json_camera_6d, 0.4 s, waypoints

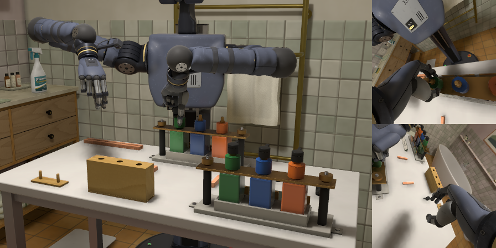R -261 -63 1249, 0 97 23, 39 22 -90, 39, tips 15 20 124, 24 73 125, 6 74 126, -10 41 66, -22 39 60. L -19 -14 1291, -2 97 24, 13 24 -96, 27, tips 13 -27 124, 23 -69 125, 5 -68 124, -10 -43 56, -22 -41 51. Base. Camera 1277, 0 -97 -24
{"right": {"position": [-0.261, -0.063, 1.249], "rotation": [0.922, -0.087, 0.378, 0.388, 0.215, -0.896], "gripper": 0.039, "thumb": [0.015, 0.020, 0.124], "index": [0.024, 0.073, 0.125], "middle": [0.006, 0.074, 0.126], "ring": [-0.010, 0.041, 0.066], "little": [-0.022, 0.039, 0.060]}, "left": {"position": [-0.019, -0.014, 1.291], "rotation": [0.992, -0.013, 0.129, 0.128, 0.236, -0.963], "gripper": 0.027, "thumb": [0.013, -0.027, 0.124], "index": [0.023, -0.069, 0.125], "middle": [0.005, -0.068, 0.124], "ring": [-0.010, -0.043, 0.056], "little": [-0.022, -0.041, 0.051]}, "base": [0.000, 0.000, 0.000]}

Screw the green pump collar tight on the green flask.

{"right": {"position": [-0.260, -0.064, 1.250], "rotation": [0.922, -0.087, 0.378, 0.388, 0.215, -0.896], "gripper": 0.039, "thumb": [0.015, 0.020, 0.124], "index": [0.024, 0.073, 0.125], "middle": [0.006, 0.074, 0.126], "ring": [-0.010, 0.040, 0.066], "little": [-0.021, 0.039, 0.059]}, "left": {"position": [-0.017, -0.014, 1.292], "rotation": [0.783, 0.148, -0.604, -0.622, 0.178, -0.763], "gripper": 0.012, "thumb": [0.019, -0.047, 0.118], "index": [0.023, -0.059, 0.122], "middle": [0.005, -0.058, 0.121], "ring": [-0.010, -0.044, 0.055], "little": [-0.021, -0.041, 0.051]}, "base": [0.000, 0.000, 0.000]}
